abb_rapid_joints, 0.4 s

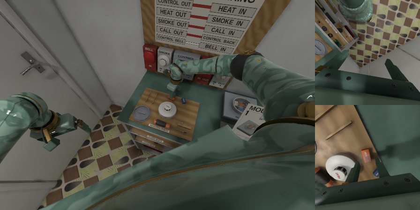R joints 68 40 -99 69 -120 72 -19, 488 -306 906, -1 0 -100, 53 -85 0, 44. L joints 35 44 -42 121 111 -140 109, 359 231 1050, 0 0 -100, 0 100 0, 110. Torso joints 489. Base. Camera 90 -27 1512, 50 -21 -84, -38 -92 0
T_ROB_R: MoveAbsJ [67.9,39.6,-99.2,68.8,-119.6,72.2,-18.7], vmax, fine, tool0;
T_ROB_R: g_MoveTo 44.1;
T_ROB_L: MoveAbsJ [34.6,43.9,-42.2,121.5,110.9,-139.8,108.8], vmax, fine, tool0;
T_ROB_L: g_MoveTo 110.0;
Set_torso [488.5];
Set_base [0.0,0.0,0.0];

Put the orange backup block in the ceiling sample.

T_ROB_R: MoveAbsJ [64.3,35.8,-98.2,62.0,-118.6,68.8,-18.9], vmax, fine, tool0;
